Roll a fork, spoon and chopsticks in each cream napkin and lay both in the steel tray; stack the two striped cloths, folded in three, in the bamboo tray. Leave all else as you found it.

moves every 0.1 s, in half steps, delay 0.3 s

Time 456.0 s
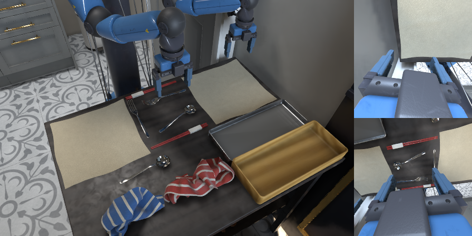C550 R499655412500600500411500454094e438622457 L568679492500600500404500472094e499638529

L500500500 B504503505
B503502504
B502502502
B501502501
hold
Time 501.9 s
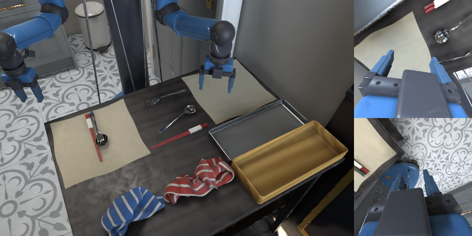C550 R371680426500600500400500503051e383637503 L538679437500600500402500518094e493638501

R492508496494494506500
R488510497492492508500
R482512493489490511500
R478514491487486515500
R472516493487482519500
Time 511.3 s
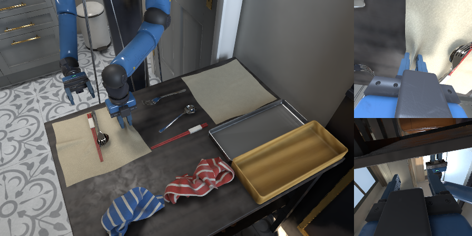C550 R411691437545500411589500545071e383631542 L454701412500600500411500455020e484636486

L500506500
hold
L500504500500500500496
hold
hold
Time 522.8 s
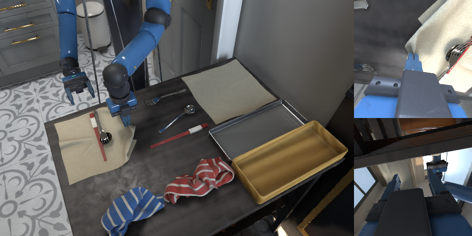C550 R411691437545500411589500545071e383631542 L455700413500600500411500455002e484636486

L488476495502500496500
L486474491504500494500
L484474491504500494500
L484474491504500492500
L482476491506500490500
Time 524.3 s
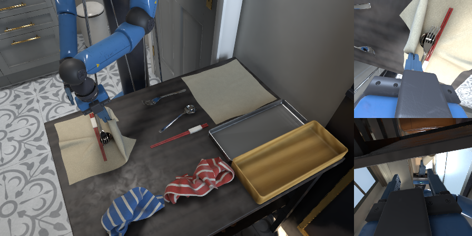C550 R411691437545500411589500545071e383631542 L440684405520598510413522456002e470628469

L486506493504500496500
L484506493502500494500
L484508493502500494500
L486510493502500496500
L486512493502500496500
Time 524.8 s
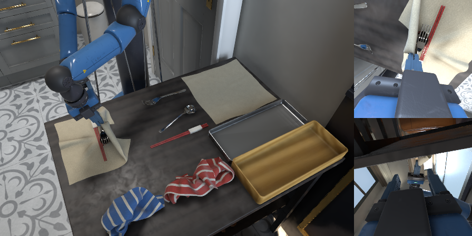C550 R411691437545500411589500545071e383631542 L435686402525596514415529457002e464622462

L486512493504500494500
L486512493
L488510493502500496500
L490510495502500496500
L494506496
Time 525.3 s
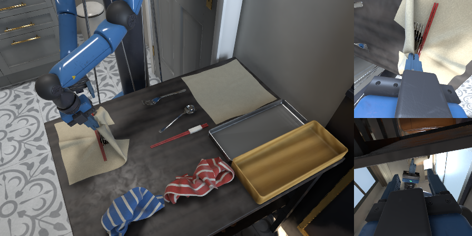C550 R411691437545500411589500545071e383631542 L431689400531594516416534457002e458616455

L496502500500500498500
L498500500
hold
hold
hold
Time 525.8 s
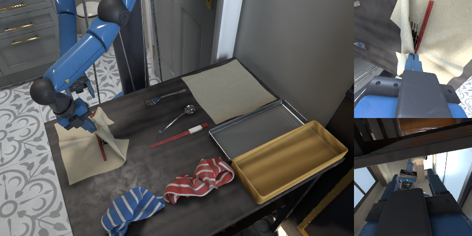C550 R411691437545500411589500545071e383631542 L428691399533593517417537458002e453610451

hold
L500500500502500500522
hold
L500498500500500500500
hold
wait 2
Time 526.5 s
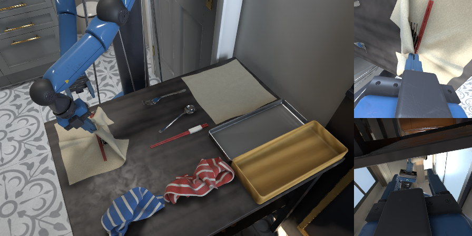C550 R411691437545500411589500545071e383631542 L428691399533593517417537458005e453609450

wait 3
L498488498496500506500
L498478494493500512500
L506476496493500514500
L516476497493500514503
L538484500491500516500
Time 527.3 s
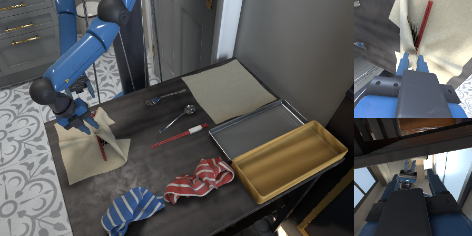C550 R411691437545500411589500545071e383631542 L428690399531594516417535458024e454611452

L562490501491500518504
L580494502491500518500
L588496502491500518500
L584498502491500518500
L572498500491500516500
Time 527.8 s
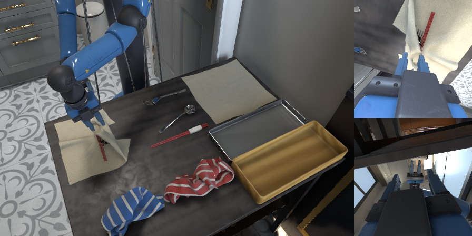C550 R411691437545500411589500545071e383631542 L436684398516598508412518455028e467624462

L550498502494500510500
L526498501498500504503
L510500500
L502500500500500500500
hold
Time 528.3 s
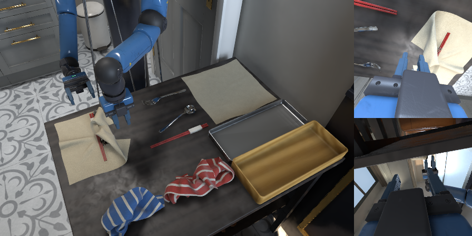C550 R411691437545500411589500545071e383631542 L456683399500600500411501455028e481632474

hold
hold
hold
L500500500
L504500502 B501499500
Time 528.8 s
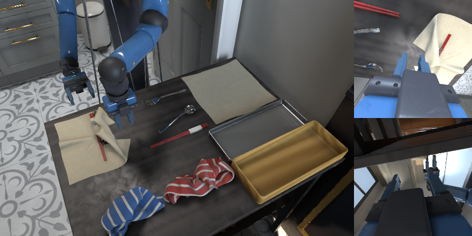C550 R411691437545500411589500545071e383631542 L458683399500600500411500455031e482632475

L506500504 B502497500
L508500504 B503495500
L510500506 B503494500
L514500507 B504493500
L516500509 B505491500
L521500511 B505490499
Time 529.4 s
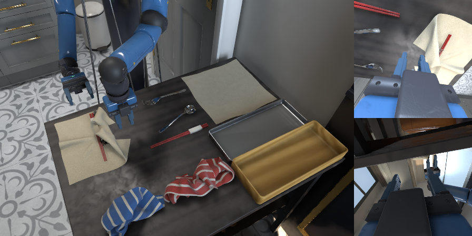C550 R410691436545500411589500545071e381631542 L458683399500600500411500455031e481633475

L521500511 B505489499
L523498511 B506489500
L525498513 B507488500
L527500513 B508487500
L527500513 B508486500
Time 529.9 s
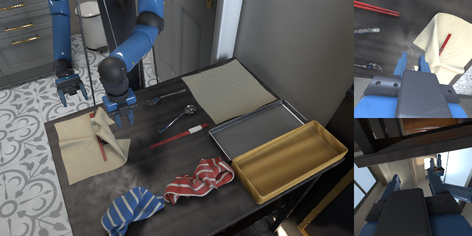C550 R404691434545500411589500545071e376631539 L457684399500600500411500455031e478634476

L527500515 B508486500
L529500515 B508486499
L529500515 B508486499
L529500515 B507486500
L527500513 B507486500
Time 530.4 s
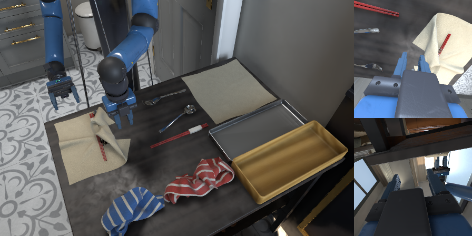C550 R396691429545500411589500545071e369631536 L457683399500600500411500455031e473635476

L525500513 B507487500
L525500513 B507488499
L525500513 B507488499
L523500511 B506489500
L519500509 B505490500
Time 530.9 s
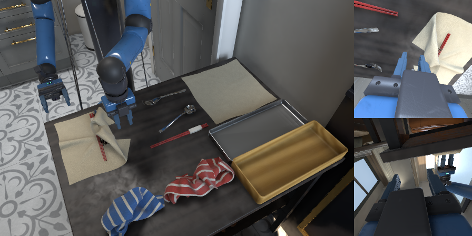C550 R388691426545500411589500545071e361631532 L457683399500600500411500455031e468636477

L517498509 B505492500
L517498509 B504493500
L512500505 B503494500
L508500504 B502495500
L506500504 B502497500
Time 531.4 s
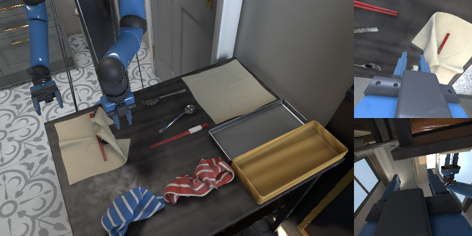C550 R383691423545500411589500545071e355631529 L456683398500600500411500455031e463637477

hold
hold
hold
L500514492500488500497
L497528484500474500500
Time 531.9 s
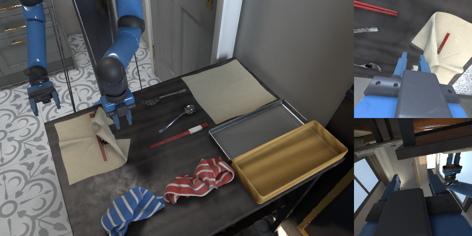C550 R381691422545500411589500545071e353631528 L456683398500600500411500455031e461637477

L497532480500470500500
L497532480500470500500
L497532482500472500494
L497532486498476500500
L500528492498484500500
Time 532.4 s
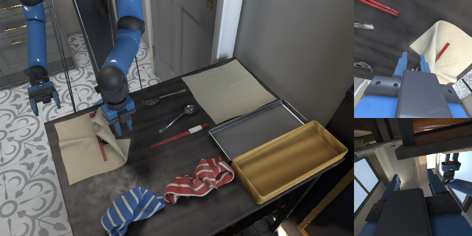C550 R381691422545500411589500545071e353631528 L456689395500600500420500440028e461637475

L500524496500492500500
L500520498
L500516498
L500512500
L500506500
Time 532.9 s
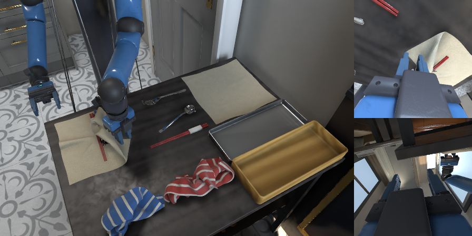C550 R381691422545500411589500545071e353631528 L455697392500600500431500428024e461636472

hold
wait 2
L500502500
L500504500
L500506500
L500506500
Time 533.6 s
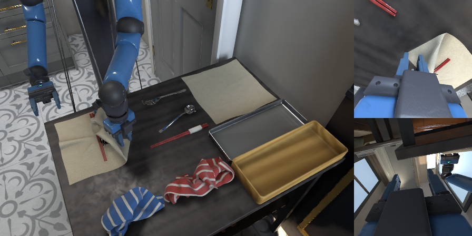C550 R381691422545500411589500545071e353631528 L455700392500600500431500428024e461636472

L500504500
L500506500500500500495
hold
hold
hold
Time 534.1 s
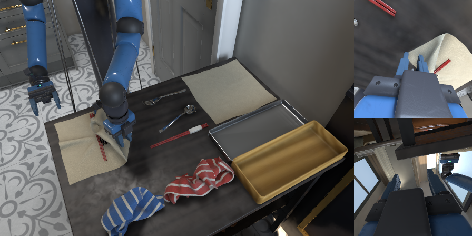C550 R381691422545500411589500545071e353631528 L455701392500600500431500428024e461636472

L500504502
hold
L500504502500500500496
L500506502
L500506500500500500496
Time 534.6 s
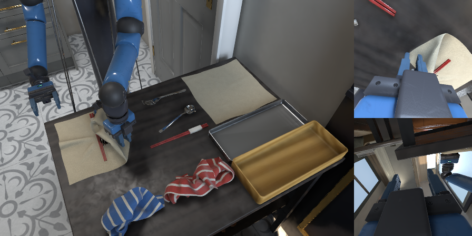C550 R381691422545500411589500545071e353631528 L455701392500600500431500428019e461636472

hold
L500504502500500500497
hold
L500506500500500500497
hold
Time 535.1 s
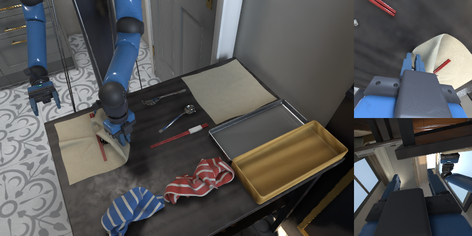C550 R381691423545500411589500545071e353631528 L455701392500600500431500428007e461636472

hold
L500504502
hold
hold
L500506502
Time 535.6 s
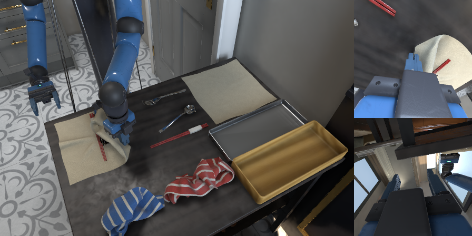C550 R381691423545500411589500545071e353631528 L455701392500600499431500428002e461636472

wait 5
L500504502
hold
hold
L500506502
hold
hold
